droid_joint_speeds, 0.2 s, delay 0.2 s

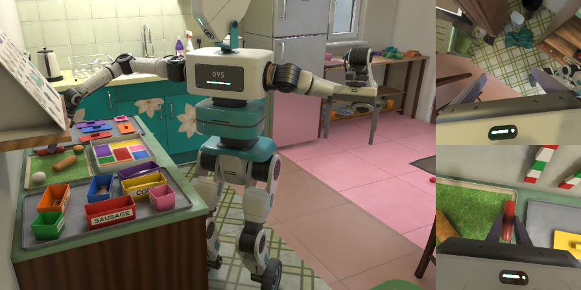R joints 87 103 -107 86 -106 44 35, 362 -733 32, 37 -33 -87, -66 -75 1, 31. L joints 127 122 -85 129 -84 116 -172, 225 499 220, 26 0 -97, 0 -100 0, 128. Torso joints 336. Base. Camera 1418 600 675, -83 -40 -39, -42 91 -2

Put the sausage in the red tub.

[0.00, 0.01, -0.01, 0.01, -0.02, -0.03, 0.02, 0.78, 0.00, 0.00, 0.00, 0.00, 0.00, 0.00, 0.00, 0.00, 0.000, 0.000, 0.000, 0.00]
